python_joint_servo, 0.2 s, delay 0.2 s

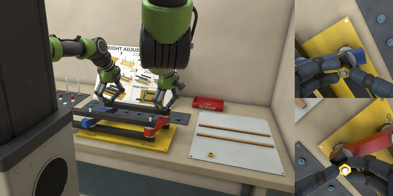R joints -16 10 72 -31 -60 -121, 547 -129 95, -6 3 -100, -84 53 7, 11, tips 0 -15 130, 12 13 131, -12 13 131. L joints -11 9 73 19 -50 147, 548 112 94, -6 5 -100, 81 -58 -7, 12, tips 0 16 129, 12 -13 130, -12 -13 131. Torso joints 835. Base. Camera -316 -300 496, 89 25 -38, 28 -96 2
right.servo_j([-0.284, 0.175, 1.253, -0.538, -1.048, -2.110])
right.gripper.move(0.011)
right.move_thumb(0.000, -0.015, 0.130)
right.move_index(0.012, 0.013, 0.131)
right.move_middle(-0.012, 0.013, 0.131)
left.servo_j([-0.184, 0.153, 1.279, 0.323, -0.875, 2.567])
left.gripper.move(0.012)
left.move_thumb(0.000, 0.016, 0.129)
left.move_index(0.012, -0.013, 0.130)
left.move_middle(-0.012, -0.013, 0.131)
torso.move(0.835)
base.move(0.000, 0.000, 0.000)

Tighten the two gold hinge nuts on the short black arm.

right.servo_j([-0.283, 0.175, 1.253, -0.538, -1.048, -2.110])
right.gripper.move(0.000)
right.move_thumb(0.000, -0.007, 0.126)
right.move_index(0.012, 0.008, 0.129)
right.move_middle(-0.012, 0.008, 0.129)
left.servo_j([-0.184, 0.152, 1.279, 0.324, -0.876, 2.566])
left.gripper.move(0.010)
left.move_thumb(0.000, 0.018, 0.129)
left.move_index(0.012, -0.007, 0.130)
left.move_middle(-0.012, -0.011, 0.130)
